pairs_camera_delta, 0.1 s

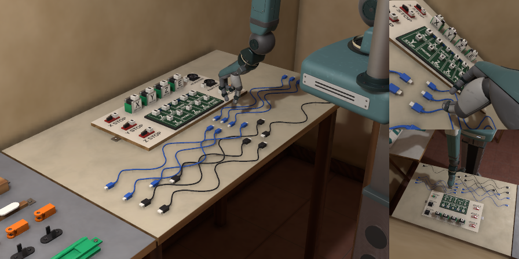R 114 -98 1803, 6 88 47, -72 -29 64, 9, tips 15 30 124, 15 64 126, 6 43 74. Base. Camera 867, -1 -87 -49

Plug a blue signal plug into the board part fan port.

position x=-19 y=+12 z=+8 rotation rx=+2.9 ry=-3.4 rz=-0.2 grip=+1 thumb thumb_x=+0 thumb_y=+0 thumb_z=+0 index index_x=+0 index_y=+0 index_z=+0 middle middle_x=+0 middle_y=+1 middle_z=+0
